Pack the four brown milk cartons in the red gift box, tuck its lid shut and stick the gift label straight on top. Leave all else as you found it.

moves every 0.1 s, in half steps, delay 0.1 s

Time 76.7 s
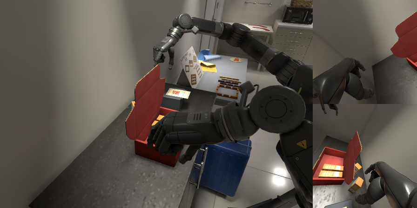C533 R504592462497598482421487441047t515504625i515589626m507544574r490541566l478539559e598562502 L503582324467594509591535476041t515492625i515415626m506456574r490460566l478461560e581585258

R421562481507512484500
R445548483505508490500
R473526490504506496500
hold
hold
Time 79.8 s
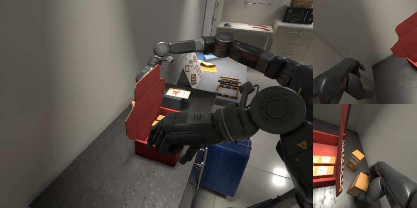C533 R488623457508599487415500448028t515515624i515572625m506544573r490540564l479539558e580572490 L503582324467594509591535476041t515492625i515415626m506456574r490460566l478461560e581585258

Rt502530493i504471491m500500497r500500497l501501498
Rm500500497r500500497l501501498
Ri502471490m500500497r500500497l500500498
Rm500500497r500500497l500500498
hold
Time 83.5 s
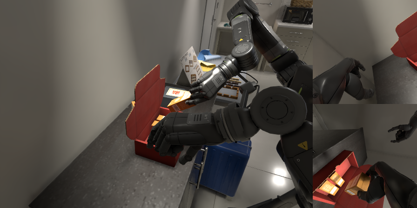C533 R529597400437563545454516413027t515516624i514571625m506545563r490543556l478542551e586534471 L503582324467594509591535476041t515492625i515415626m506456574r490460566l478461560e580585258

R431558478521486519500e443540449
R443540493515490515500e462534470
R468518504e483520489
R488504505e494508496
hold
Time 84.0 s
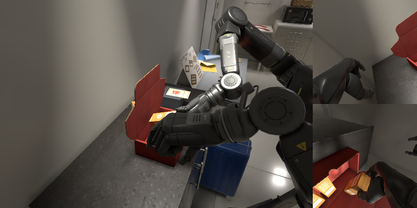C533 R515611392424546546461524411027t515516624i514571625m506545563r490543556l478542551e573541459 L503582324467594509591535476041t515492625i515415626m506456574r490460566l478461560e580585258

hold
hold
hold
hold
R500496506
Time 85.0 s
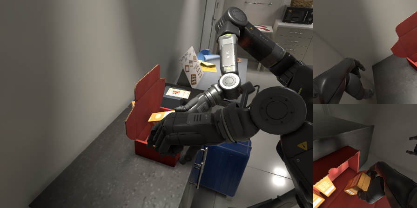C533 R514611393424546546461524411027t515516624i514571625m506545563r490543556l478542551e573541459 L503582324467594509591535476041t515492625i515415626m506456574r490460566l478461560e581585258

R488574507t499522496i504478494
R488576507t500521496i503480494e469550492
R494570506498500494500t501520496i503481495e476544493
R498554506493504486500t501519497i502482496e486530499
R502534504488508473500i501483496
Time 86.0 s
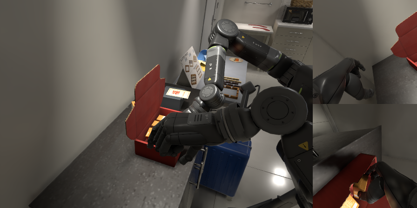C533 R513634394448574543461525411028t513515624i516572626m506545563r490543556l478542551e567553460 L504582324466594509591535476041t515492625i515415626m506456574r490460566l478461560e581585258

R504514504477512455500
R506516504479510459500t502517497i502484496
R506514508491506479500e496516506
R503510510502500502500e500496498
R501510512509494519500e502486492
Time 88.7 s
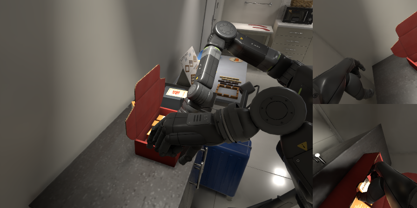C533 R513641396465586538461524411033t515512624i515575625m506545563r490543556l478542551e567555462 L503582324467594509591535476041t515492625i515415626m506456574r490460566l478461560e580585258

Rt500494500i501507500m500498507r500497505l501498506
Ri500502500m500499507r500499506l500500504
Rm500500505l500500503
R502496502t500499499r500501503l500500502
R502494500m500501502r500500502
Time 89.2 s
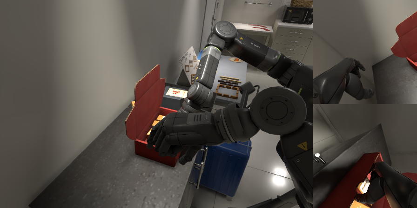C533 R513641396465586538461524411041t515507625i515583626m506543572r490541563l478540557e567555462 L503582324467594509591535476041t515492625i515415626m506456574r490460566l478461560e581585258

R502490500
R502484502t499501500r500499501l501500501
R502474502t500503501r500499501
R504464502t500504501l500499501
R506450500l500499501
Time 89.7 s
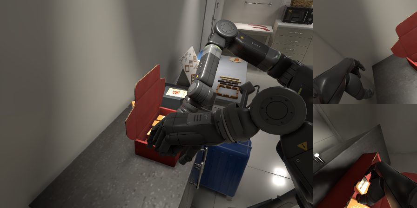C533 R513638396465586538461524411041t515507624i515583626m506544574r490540565l479540559e568553462 L503582324467594509591535476041t515492625i515415626m506456574r490460566l478461560e581585258

R510438499t500502500
R516426497e522460503
R520424501498500498500t500499500i500501500e529458510
R527438522490504499500
R533456554478510497500
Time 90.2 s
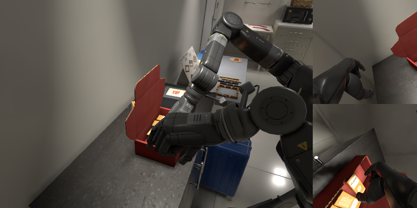C533 R516623396465586538461524411038t515510625i515583626m506544574r490540566l479539560e573545464 L503582324467594509591535476041t515492625i515415626m506456574r490460566l478461560e581585258

R541460586466514496500
R549458605460516494500
R553454611458518495500e613546637
R555454611455518493500e624560627
R555454609455518493500e631576610
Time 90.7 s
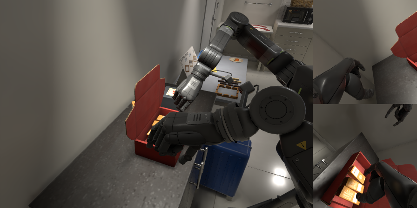C533 R526613414471594517452501412039t515509625i515584626m506544574r490540566l479539560e592550492 L503582324467594509591535476041t515492625i515415626m506456574r490460566l478461560e580585258

R555454609455518493500e636590594
R553456607458518495500e635594572
R550458601460516494500
R541466582466512494500
R530478556476508495500
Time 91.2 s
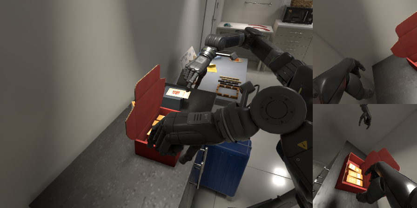C533 R539602439475596485439472426039t515509625i515584626m506544574r490540566l479539560e625571513 L503582324467594509591535476041t515492625i515415626m506456574r490460566l478461560e581585258

R514488529
R505494510496502498500
hold
hold
hold
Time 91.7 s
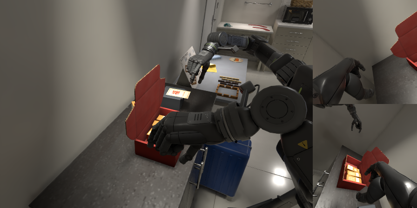C533 R543599446476594475436465432039t515509625i515584626m506544574r490540566l479539560e633579515 L504582324467594509591535476041t515492625i515415626m506456574r490460566l478461560e581585258

hold
hold
R500500496
hold
hold
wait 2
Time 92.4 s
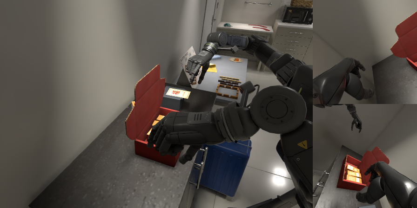C533 R542599446476594475436465432039t515509625i515584626m506544574r490540566l479539560e633578515 L503582324467594509591535476041t515492625i515415626m506456574r490460566l478461560e580585258

B505498500
B516494500
B526490500
B530489500
R486504507500500498500 B523492500
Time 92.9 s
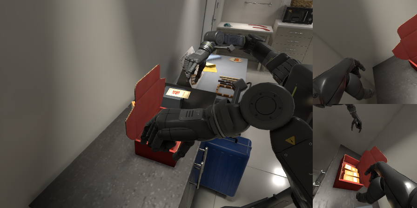C533 R536599449476594475436465432039t515509625i515584626m506544574r490540566l479539560e627578518 L497581327466594509590535476041t515492625i515415626m506456574r490460566l478461560e575585260

hold
R516492493
hold
hold
hold
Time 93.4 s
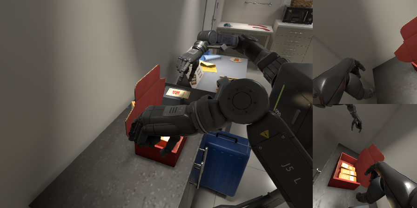C533 R533598450476594475436465432039t515509625i515584626m506544574r490540566l479539560e622579520 L494581328466594509590535476041t515492625i515415626m506456574r490460566l478461560e570585262

hold
hold
hold
hold
hold
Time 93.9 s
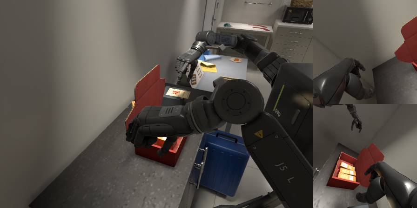C533 R531600451477594475435466432039t515509625i515584626m506544574r490540566l479539560e621578520 L492582330467594509591534476041t515492625i515415626m506456574r490460566l478461560e569585263

R495504524494504492500t500499500i500502500
R481512553487506485500
R461518583481508477500i500501500
R444514592480510475500
R418504575481510477500
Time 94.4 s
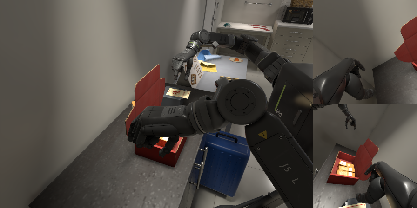C533 R527602462486593467429467438041t515509625i515585626m506544574r490540566l479539560e621579520 L492582329466594509591535476041t515492625i515415626m506456574r490460566l478461560e569585263

R399494546483508479500
R390492501483508479500
R388496467482510475500 L500500496
R394504438478512471500e381496453
R403512424474514468500e385520449
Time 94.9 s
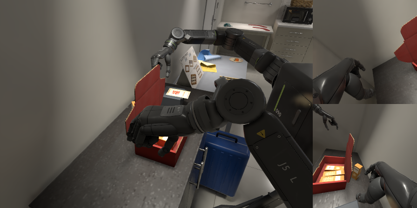C533 R502601466501588453419473448041t515509625i515585626m506544574r490540566l479539560e599571514 L492582329467594509591535476041t515492625i515415626m506456574r490460566l478461560e569585263

R415522417472516464500e395540446
R422526413470518462500e406548444
R430532412468518462500e412556441
R437532414468518462500e424560437
R450526429472514468500e442554443
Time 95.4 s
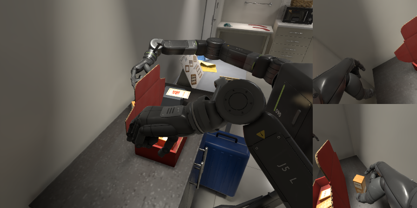C533 R482607445519569431407490464041t515509625i515585626m506544574r490540566l479539560e574579501 L492582329467594509591535476041t515492625i515415626m506456574r490460566l478461560e569585263

R467520450481510477500e457538457
R484508475489506489500e481520477
R497502490
hold
hold
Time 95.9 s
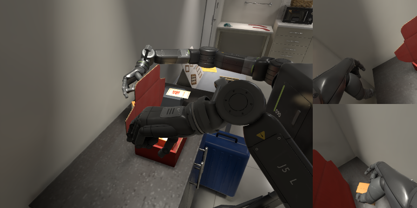C533 R476610435524557422404500470041t515509625i515585626m506544574r490540566l479539560e565588492 L492582329467594509591535476041t515492625i515415626m506456574r490460566l478461560e569585262

hold
R502526500t500502500i500498500e498526496
R502554498500498500500t501508500i501492500m500500499r500501499l500500498
R504572498t500502500i500497500m499500500r500501500l501500500
R504564498500498500500t500498500i500502500r500500501
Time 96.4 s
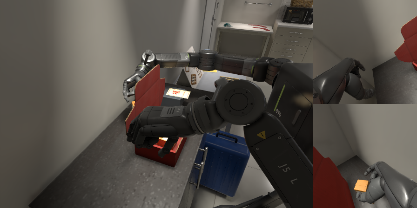C533 R476617435525557422405500470034t515513625i515580626m506544574r490540565l479539559e565592491 L492582329467594509591535476041t515492625i515415626m506456574r490460566l478461560e569585263

R504558496m500500501r500500501l500500501
R504546496
R504528496
hold
R502500500
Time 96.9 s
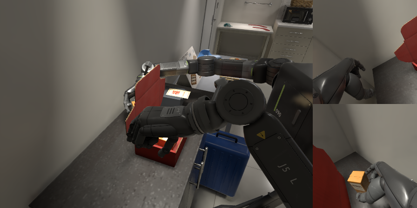C533 R477629435525557422405500469040t515509625i515584626m506544574r490540566l479539560e564599490 L492582329467594509591535476041t515492625i515415626m506456574r490460566l478461560e569585262

Rt500502500i500498500
Rt500505500i500496500
Ri500495500
Rt500504500i500495500
Rt500503500i500495500
Rt500503500i500495500
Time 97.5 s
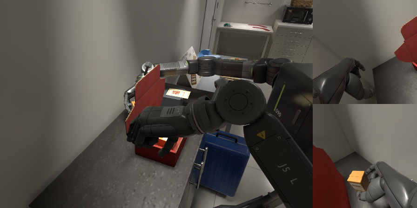C533 R477629435525557422405500469032t515515625i515578626m506544574r490540566l479539560e564599489 L492582329467594509591535476041t515492625i515415626m506456574r490460566l478461560e569585262

Rt500504500i500495500
Rt500504500i500494500
Rt500505500i500494500
Rt500505500i500494500
Rt500505500i500499500
Rt500510498i501489497m500500499r500500499l500500499
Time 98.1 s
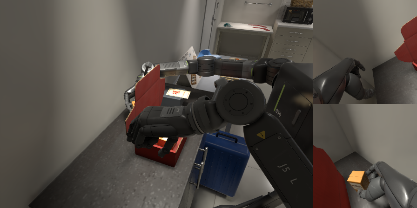C533 R477629435525557422405500469022t515520625i515571626m506544574r490540566l479539560e564599489 L492582329467594509591535476041t515492625i515415626m506456574r490460566l478461560e569585262

Rt502520495i503479494m500500497r500500497l501500497
Rt502529491i504471489
Rm500500497r500500497l501501497
Rt503529491i505471490m500500497r500500497l501501497
Ri505471490m500500497r500500497
Rm500500497r500500497l500500498
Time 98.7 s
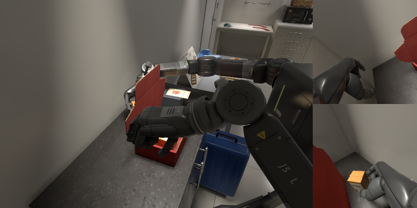C533 R477629435525557422405500469019t515522625i516569625m506544570r490540562l479540556e564599490 L492582329467594509591535476041t515492625i515415626m506456574r490460566l478461560e569585262

hold
Rm500500497r500501497l500500498
R504482502
R504454502502498502500m500500497l500501498
R506418504506496508500r499501498
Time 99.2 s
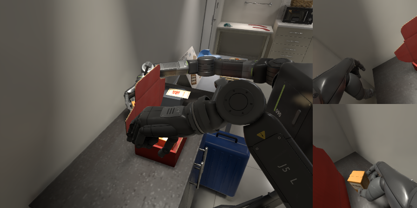C533 R477629435525557422405500469019t515522625i514569625m506544566r491541558l479540553e564598490 L492582329467594509591535476041t515492625i515415626m506456574r490460566l478461560e569585262

R510392505513492513500e501440512
R513378509519490517500m500501498r499501499l500501499e501424510
R515370511523486519500
R517366509525486520500
R518366507525486522500
